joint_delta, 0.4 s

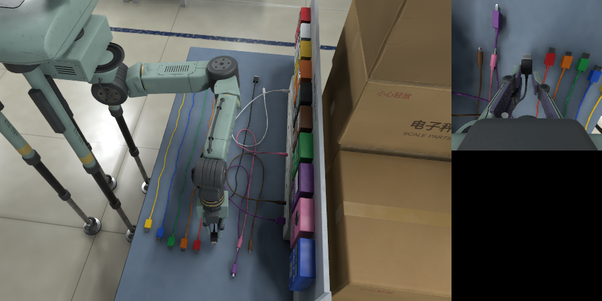R joints -11 97 85 103 -95 -83 -11, 612 -371 58, 3 -18 -98, -99 -16 -1, 19. Torso joints 610. Base. Camera 693 -717 975, -8 56 -82, 99 14 0

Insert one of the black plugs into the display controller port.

R458534471611489484255481 B500500500
